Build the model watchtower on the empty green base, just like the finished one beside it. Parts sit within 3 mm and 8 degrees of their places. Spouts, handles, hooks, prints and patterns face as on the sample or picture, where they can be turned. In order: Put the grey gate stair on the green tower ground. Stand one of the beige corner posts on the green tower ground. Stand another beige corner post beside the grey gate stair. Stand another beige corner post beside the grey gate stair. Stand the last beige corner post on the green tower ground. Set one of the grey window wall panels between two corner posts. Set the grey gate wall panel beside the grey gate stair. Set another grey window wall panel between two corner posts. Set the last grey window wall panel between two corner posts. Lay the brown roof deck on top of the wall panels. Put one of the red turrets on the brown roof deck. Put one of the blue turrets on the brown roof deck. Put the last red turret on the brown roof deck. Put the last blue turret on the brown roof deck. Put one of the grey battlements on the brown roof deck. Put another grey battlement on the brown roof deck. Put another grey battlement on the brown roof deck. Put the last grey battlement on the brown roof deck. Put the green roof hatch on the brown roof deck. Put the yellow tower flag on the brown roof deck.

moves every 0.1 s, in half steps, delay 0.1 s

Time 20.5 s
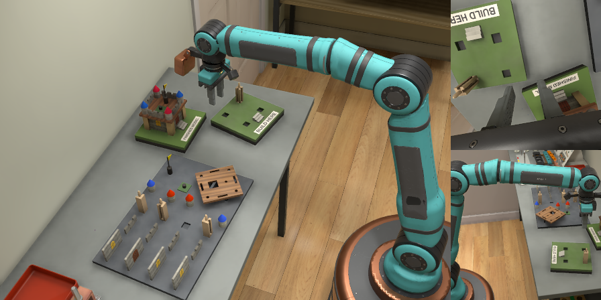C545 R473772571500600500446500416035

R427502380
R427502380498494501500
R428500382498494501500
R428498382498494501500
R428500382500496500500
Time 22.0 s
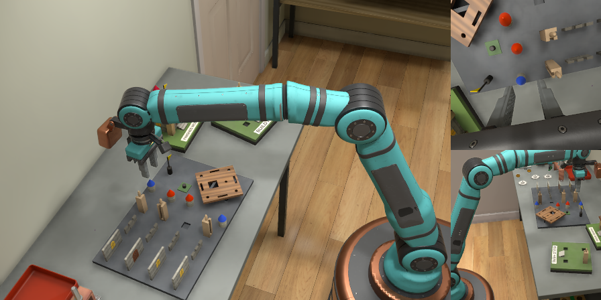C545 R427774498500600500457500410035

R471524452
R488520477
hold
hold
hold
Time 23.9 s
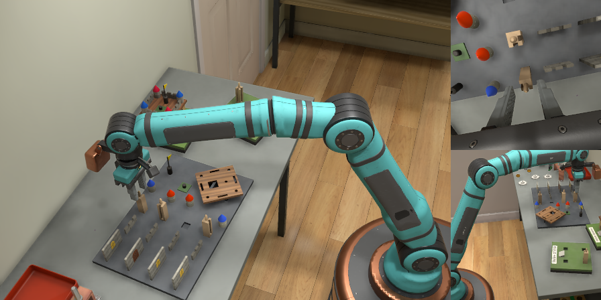C545 R422786490500600500457500410035

R503524501
hold
hold
R503498501499500503465
hold
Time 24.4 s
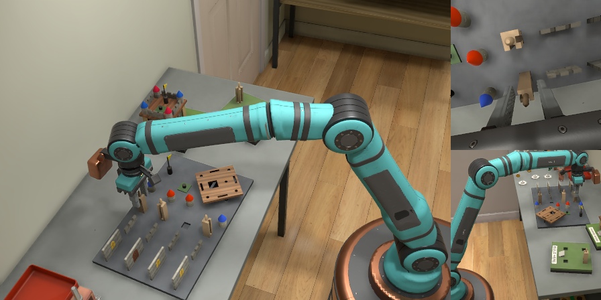C545 R422790490500600500457500410035

hold
R500498500500500500500
R500496500
R502484499
R503468501
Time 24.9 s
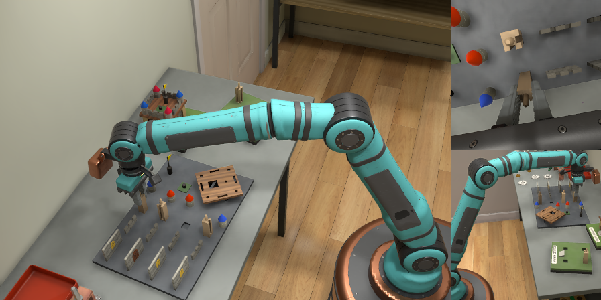C545 R422790490500600500457500410018

R505442504
R511424510
R530414531500502500500
R552416555500504500500
R574438578500506500500
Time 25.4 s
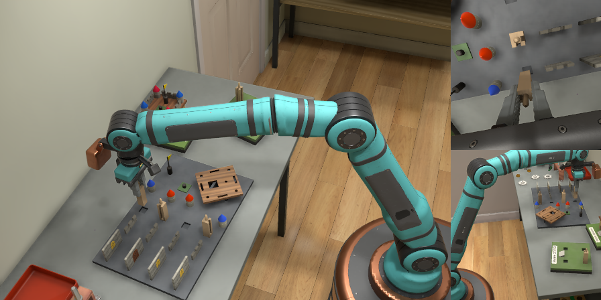C545 R425778493499600500457500410018

R587466594500506500500
R594490601500506500500
R596500604500506500500
R598502603502506499500
R596504604502506499500
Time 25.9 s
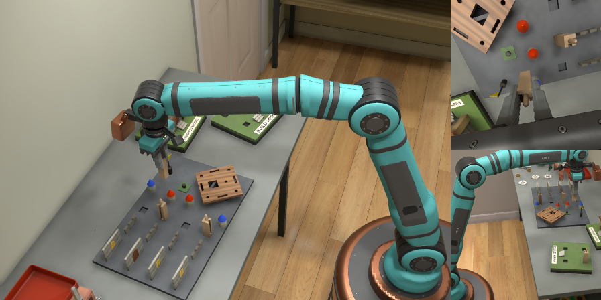C545 R442773512499600499453499412018

R596504604502506499500
R596504604500506500500
R597504602500506500500
R597502602502506499500
R597504602502506499500
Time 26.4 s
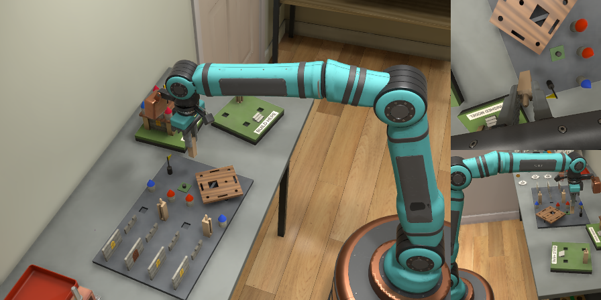C545 R462774534499600499449499414018

R597504602502506499500
R597504602500506500500
R597504602502508499500
R595504603502508499500
R594504601502506499500
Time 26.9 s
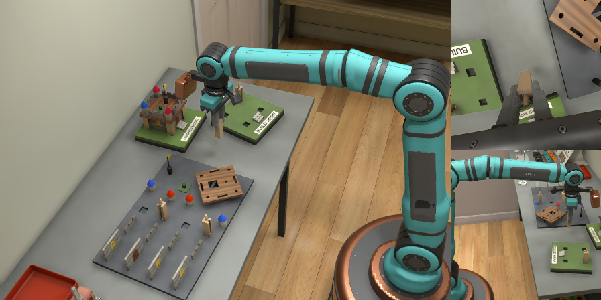C545 R482776556500600499445499416018

R592508598502506499500
R584512589
R563522564
R538530537
R516526514
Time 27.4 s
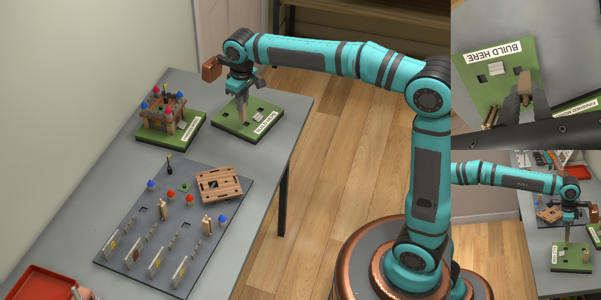C545 R499779574500600500442500418018

hold
hold
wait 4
R501496494
hold
hold
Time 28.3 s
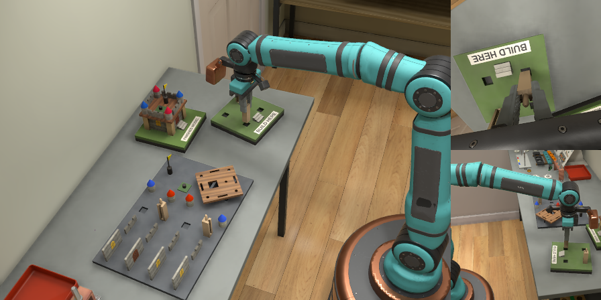C545 R500782575500600500442500418018

hold
hold
R502506499
R502514499
R502520499
R502520499
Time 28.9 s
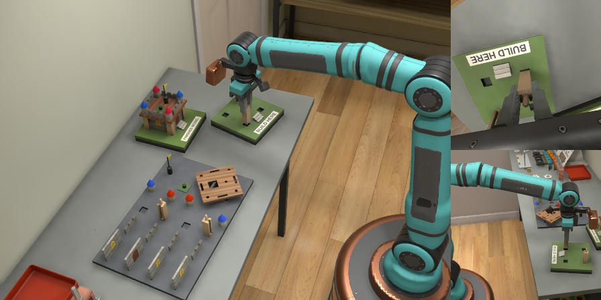C545 R500784575500600500442500418018

R503524498
R502526496
R501522497
hold
hold
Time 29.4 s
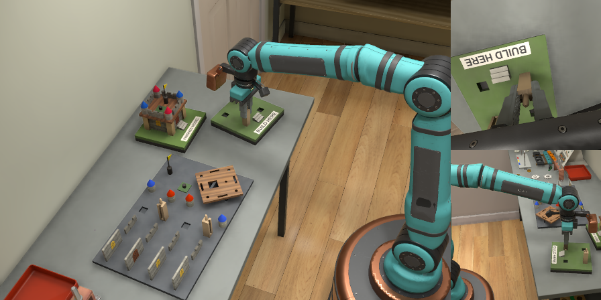C545 R500788575500600500442500418018

hold
R502502499
R502498499500500500511
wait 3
R502494496
R501484497
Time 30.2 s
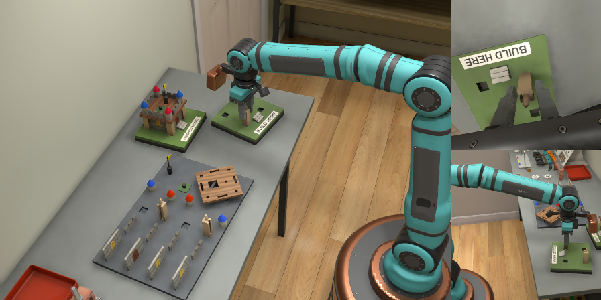C545 R500788575500600500442500418029

R501468497
R502446499
R498428494
R484422472
R466426444
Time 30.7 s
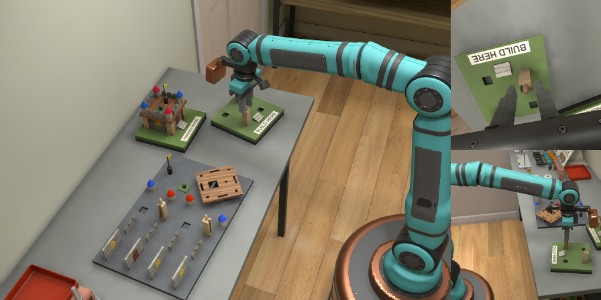C545 R499778574500600500442500418029

R447450415500498500500
R434472398500496500506
R428492389498494501500
R426498386498494501500
R427500383498494501500
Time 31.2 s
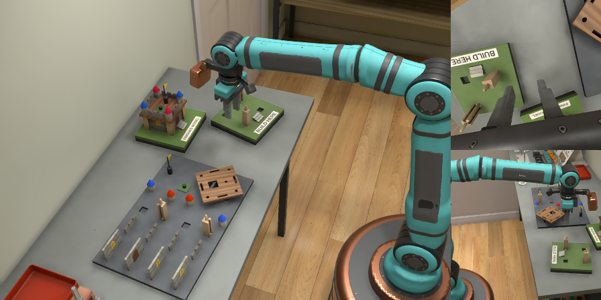C545 R486772555500600500445500417035

R427502383
R425502384500494500500
R425502384
R425500384499494503500
R426502386498494501500
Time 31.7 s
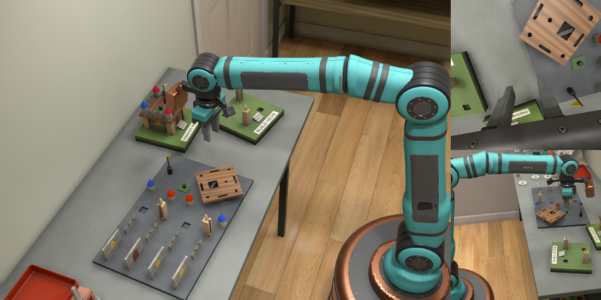C545 R472772533500600501447501415035

R426500386498494501500
R426500386498494501500
R425502384
R426502386498494501500
R426502386
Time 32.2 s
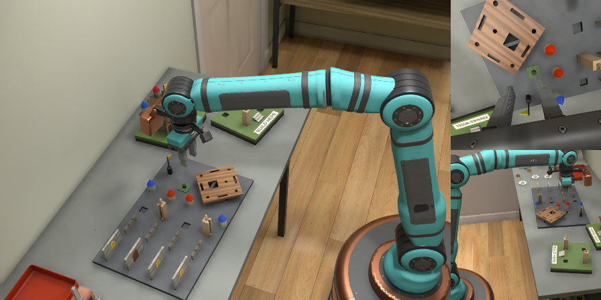C545 R454773507500600500451500413035

R427502388498494501500
R429506391
R438512400498496501500
R454520425
R472526454500498500500
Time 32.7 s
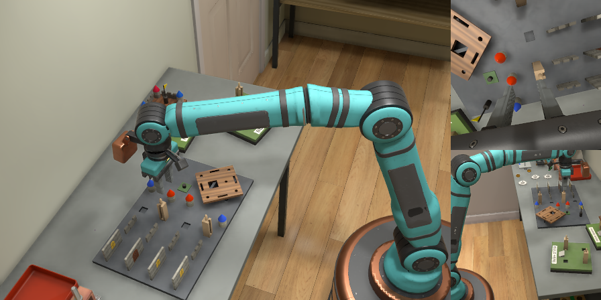C545 R441775486500600500454500411035

R487518480
hold
R500502500
hold
hold
hold
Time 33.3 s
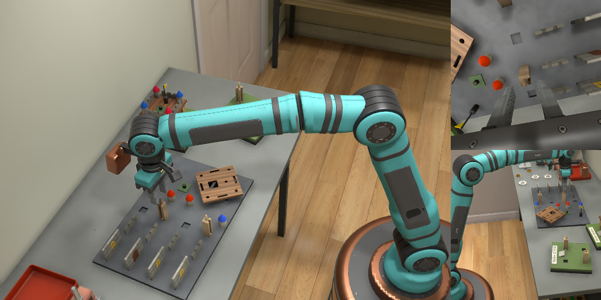C545 R438778482500600500454500411035

hold
R502496503
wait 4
R503512501
R503526501
R503546501
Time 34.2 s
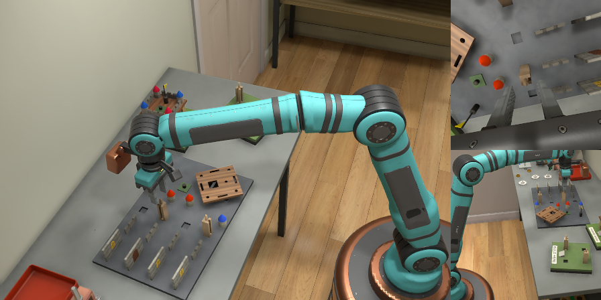C545 R438779483500600500454500411035

R501556502
R503554501
R501542502
R503524501
hold
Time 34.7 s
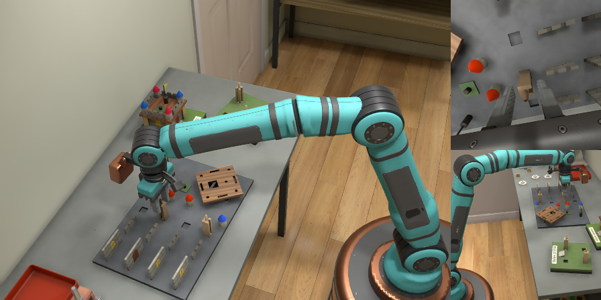C545 R438790483500600500454500411035

hold
R503498501500500500465
hold
hold
hold
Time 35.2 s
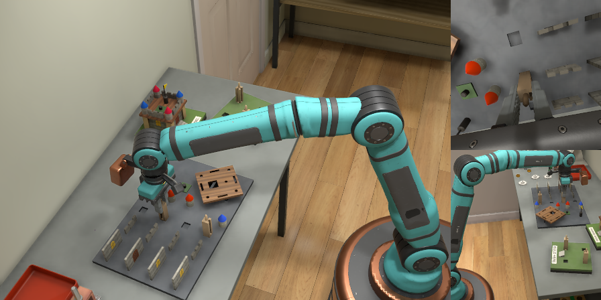C545 R438790483500600500454500411018

R503496501
R503484501
R503470501
R503446505
R507426510
R520410530
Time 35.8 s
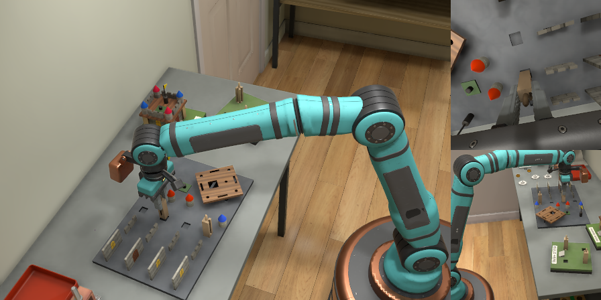C545 R438784483500600500454500411018

R536406553500502500500
R556422578500504500500
R567442597
R575464609500504500500
R578476614500504500500
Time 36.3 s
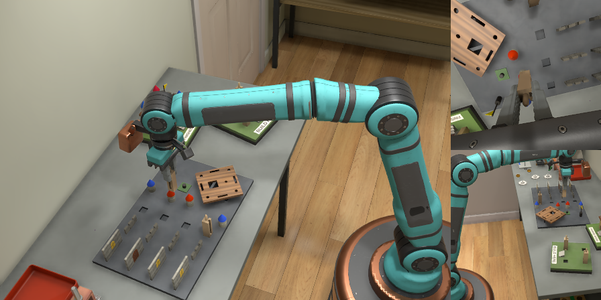C545 R449769499500600500453500412018

R579480615500504500500
R581480614500504500500
R578480614502504499500
R578482614502504499500
R578482614502504499500
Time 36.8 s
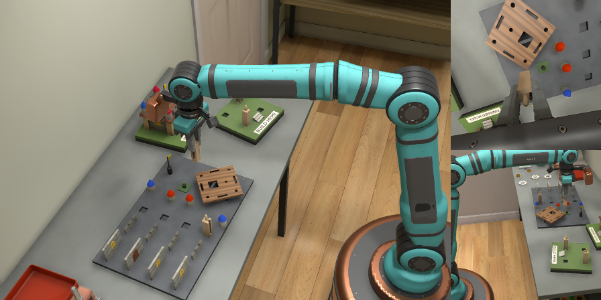C545 R465765523500600499450499413018

R578482614502504499500
R580480613503504501500
R580480613503504501500
R579482611500504500500
R577480612500504500500
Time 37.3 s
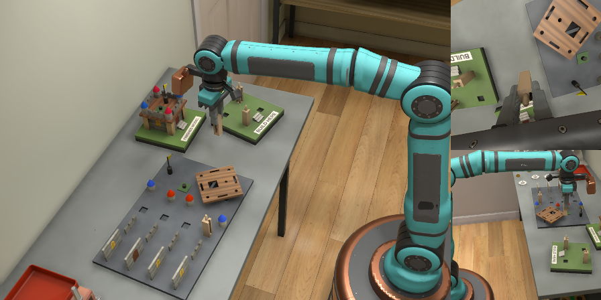C545 R481762546499600500447499415018

R577482612500504500500
R578482614502504499500
R580482613502504499500
R580482613502504499500
R579492611502504499500
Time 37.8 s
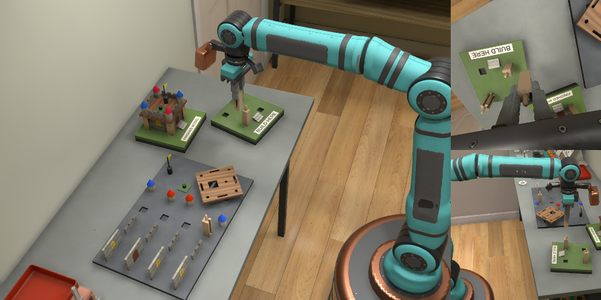C545 R497759570499600499445499417018

R575506609502504499500
R569538599502504499500
R560566585502504499500
R544594560
R528602536
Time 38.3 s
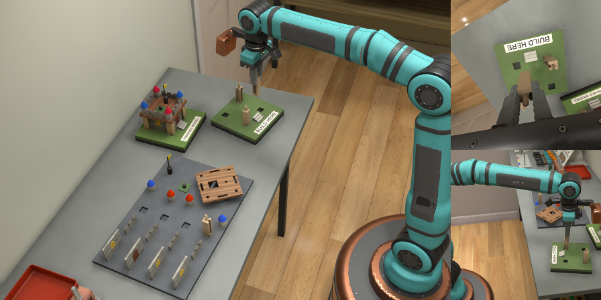C545 R511768590500600499442499418018

R514590517
R506566506
R503536501
R503516498
hold
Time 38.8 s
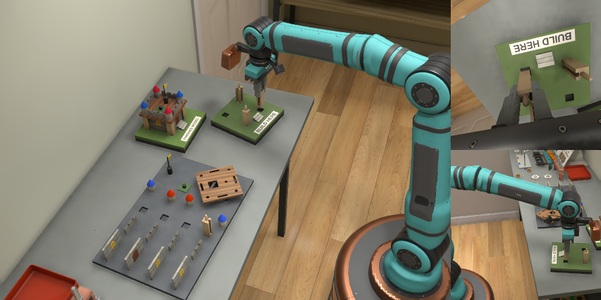C545 R512782593500600500442500418018

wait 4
R501496497
R500496496
hold
hold
hold
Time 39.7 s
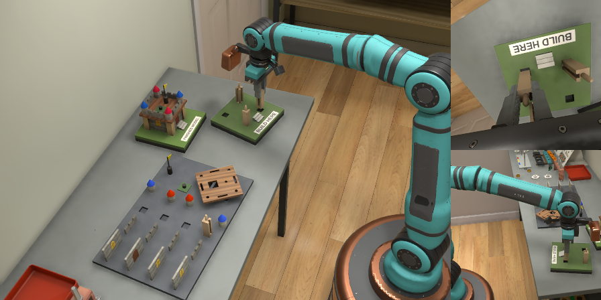C545 R512782593500600500442500418018

R503506498
R502514499
R502520499
R502520499
R502524499
R503526498
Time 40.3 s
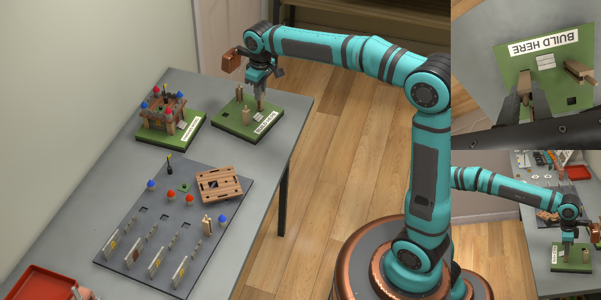C545 R512785593500600500442500418018

R501522497
hold
R501506497
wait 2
R502502499
R502498499500500500511
hold
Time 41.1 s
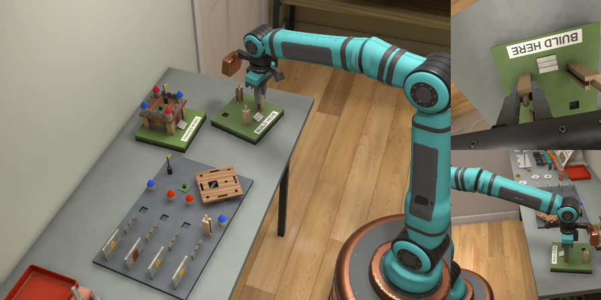C545 R512788593500600500442500418018

hold
hold
R502492496
R501482497
R501466497
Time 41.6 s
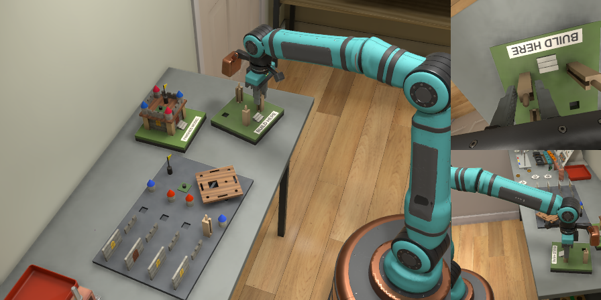C545 R512788593500600500442500418029

R502442499
R500424493
R491420463500494500500
R478430429500484500500
R468456399500470500500
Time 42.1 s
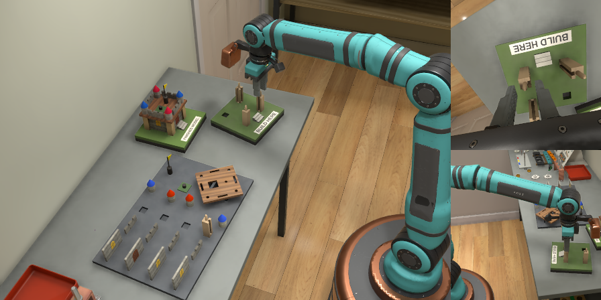C545 R511775590500600500444500417029

R465476387500460500500
R464492385498454501500
R463498384498452501506
R463500384498452501500
R463500384498452501500
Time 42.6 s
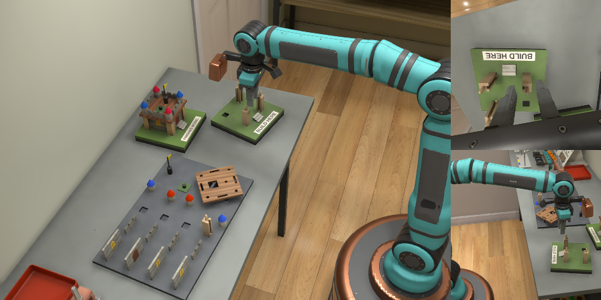C545 R504771567500600500470500405035

R463500384500452500500
R463502384498452501500
R464502382498452501500
R464502385498452501500
R464500385498452501500
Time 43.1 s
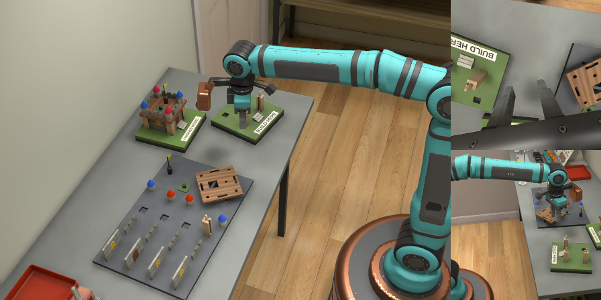C545 R496772543500600500505500400035

R463500384500452500500
R463500384498452501500
R461500385498450501500
R462500386498450501500
R462500386498450501500
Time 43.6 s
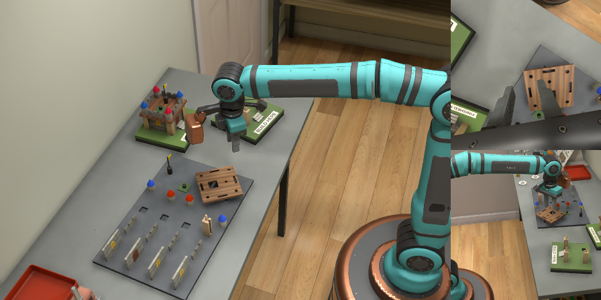C545 R488772520500600500539500408035

R464502385500452500500
R463502384500452500500
R463502384500452500500
R461500385498452501500
R462500386497452499500
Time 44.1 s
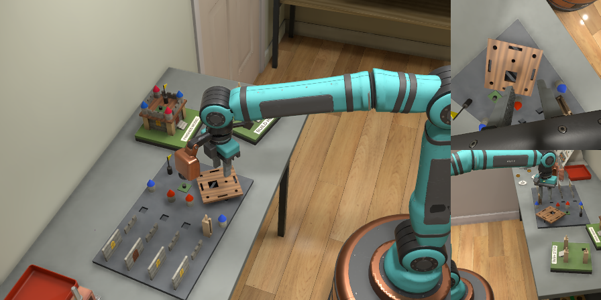C545 R481773498500600501566500425035

R462500386497452499500
R463506388498456501500
R465512394498462501500
R475520416498474501500
R483526444
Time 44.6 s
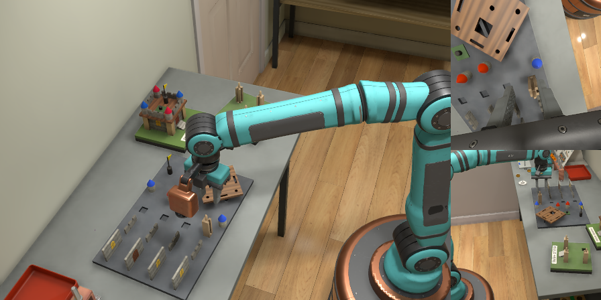C545 R472774472500600500588500453035

R493522474
hold
hold
hold
hold
